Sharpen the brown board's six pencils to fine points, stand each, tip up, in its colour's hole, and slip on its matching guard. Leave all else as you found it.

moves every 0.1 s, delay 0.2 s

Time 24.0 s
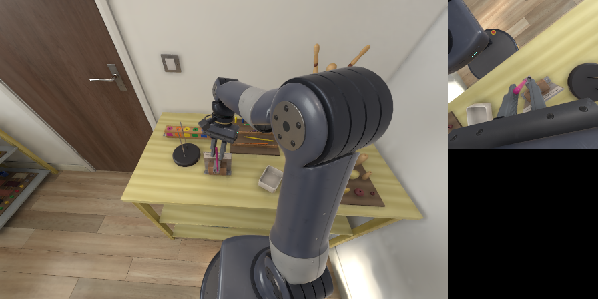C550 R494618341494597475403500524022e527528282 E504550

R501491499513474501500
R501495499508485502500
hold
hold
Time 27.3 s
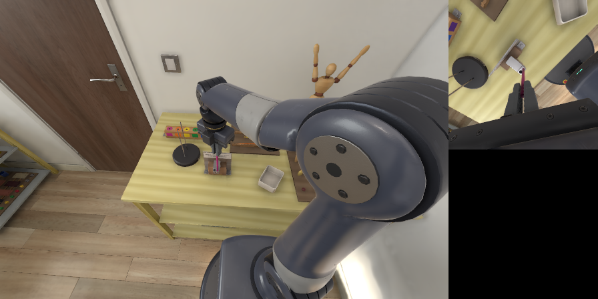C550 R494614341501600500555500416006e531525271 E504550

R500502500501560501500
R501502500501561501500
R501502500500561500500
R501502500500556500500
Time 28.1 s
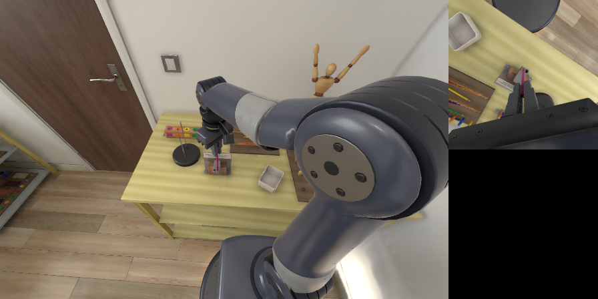C550 R494614340501600500424501435006e531525271 E504550

R501500500500500500500
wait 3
R501500500500500500510
R501500500500500500508
hold
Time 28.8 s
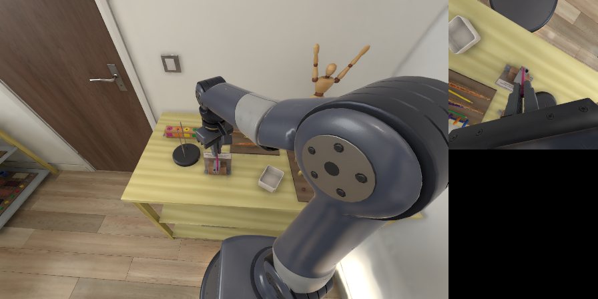C550 R494614340501600500424501435007e531525271 E504550

hold
R501499499500491500500
R501499499500468500500
R501500499500448500500
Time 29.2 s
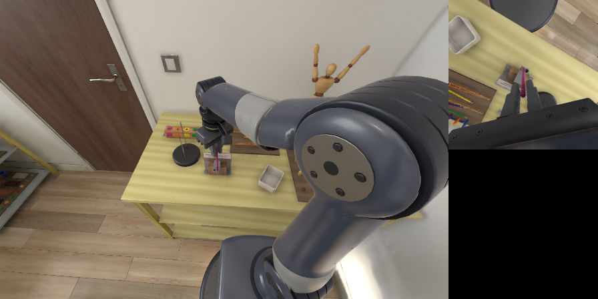C550 R494614340502600499428501431014e531525271 E504550

R501500499500442500500
R501499499500440500500
R501499500500441500500
R501500500500440500500
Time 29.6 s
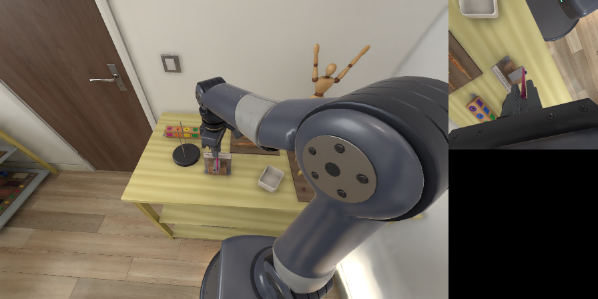C550 R494614340502600500490500400014e531525271 E504550

R501500500499440500500
R501499499499439500500
R501499499500440500500
R501499500500440500500
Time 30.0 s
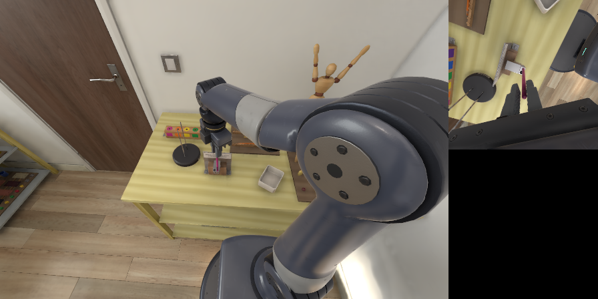C550 R494614340501600500572499430014e531525271 E504550

R501500500500441500500
R501500500500441500500
R501499499500441500500
R500499499499440500500
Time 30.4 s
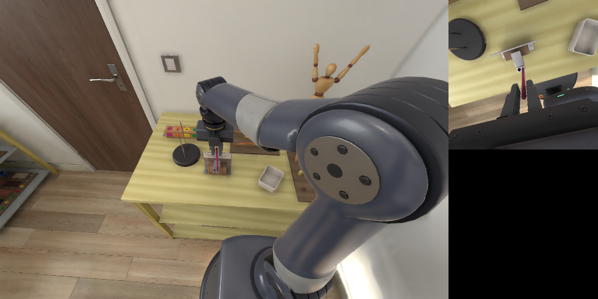C550 R494614340501600500599499514014e531525271 E504550

R500500499499439499500
R501500500500441500500
R501499500500441500500
R501499500500441500500
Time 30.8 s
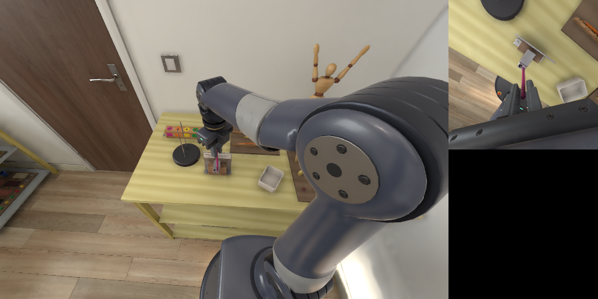C550 R494614340501600500551500586014e531525271 E504550

R501500500500441500500
R501500500500441500500
R501499499500441500500
R500499499500440500500
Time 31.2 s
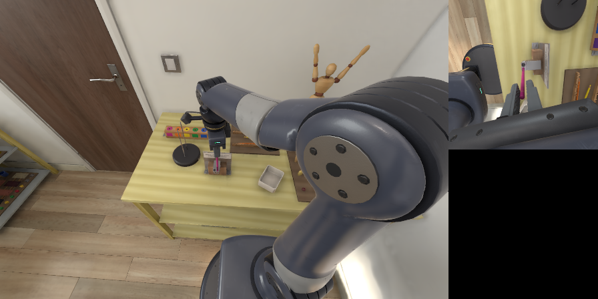C550 R494614340501600500455501589014e531525271 E504550

R501499499500441500500
R501500500500439500500
R501500500500440500500
R501499500500449500486
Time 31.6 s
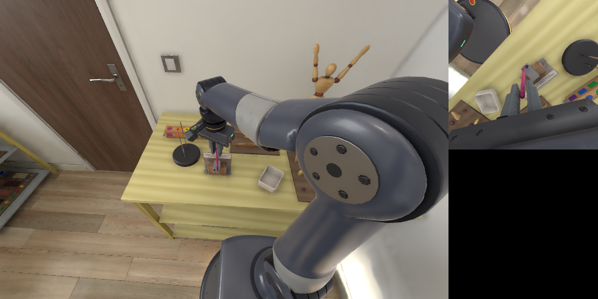C550 R494613340501600500402501520014e531525271 E504550

R501499500500472500500
hold
hold
R501500499500509500500
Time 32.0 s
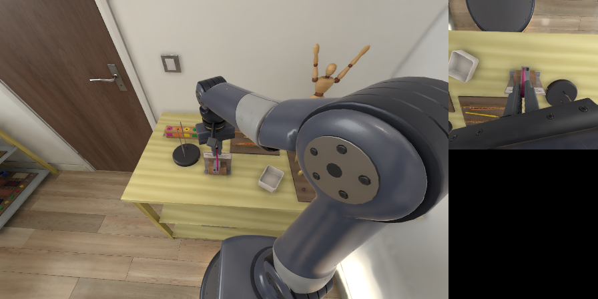C550 R494613340501600500404501473007e531525271 E504550

R501501499500532500500
R501501499500552500500
R501502500500560500500
R501502500500559500500
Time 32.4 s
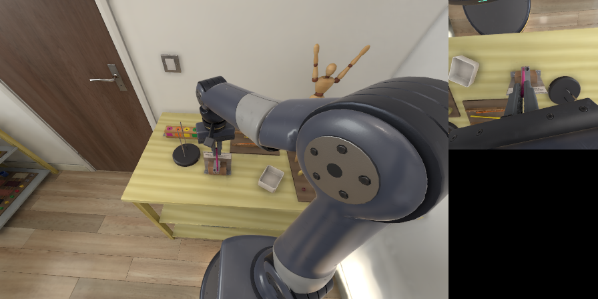C550 R494613340501600500401501516006e531525271 E504550

R501502500500560500500
R501502500500561500500
R501502499500561500500
R501502499500559500500
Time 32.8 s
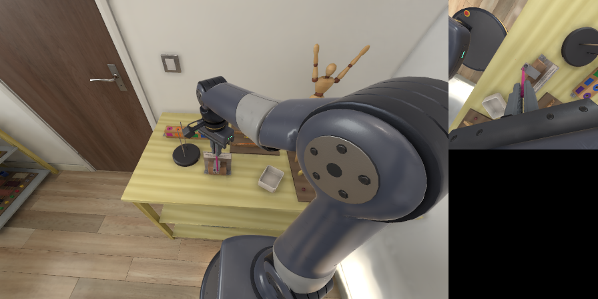C550 R494613340501600500442501581006e531525271 E504550

R501502499500560500500
R501502500500561500500
R501502500500560500500
R501502500500560500500
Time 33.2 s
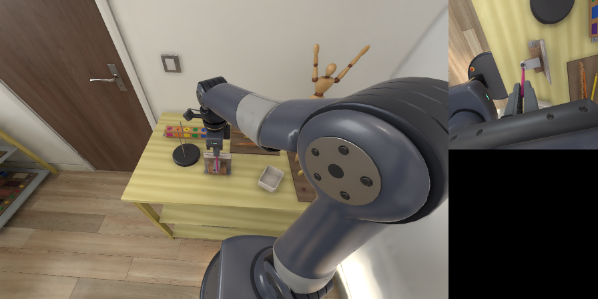C550 R494613340501600500527500596006e531525271 E504550

R501502499500561500500
R501502499500560500500
R501502500500561500500
R501502500500561500500
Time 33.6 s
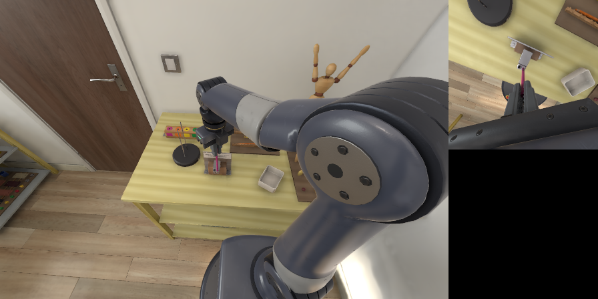C550 R494614340501600500592499540006e531525271 E504550

R501502500500560500500
R501502499500560500500
R501502499500561500500
R501502499500561500500
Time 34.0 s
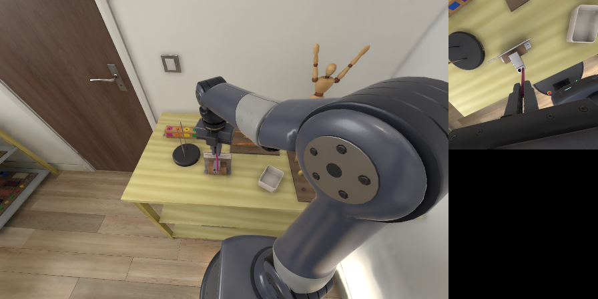C550 R494614340501600500588499453006e531525271 E504550

R501502499500560500500
R501502500500560500500
R501502500500561500500
R501502499500560500500
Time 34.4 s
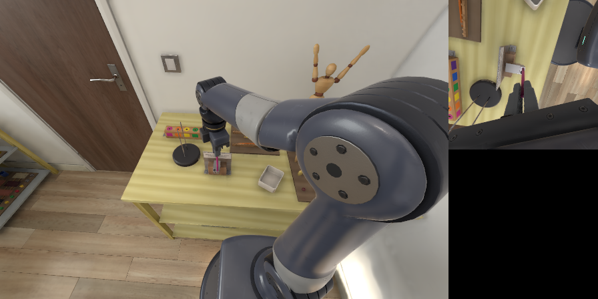C550 R494614340501600500518500402006e531525271 E504550

R501502499500560500500
R501502499500551500500
R501502500500528500500
hold
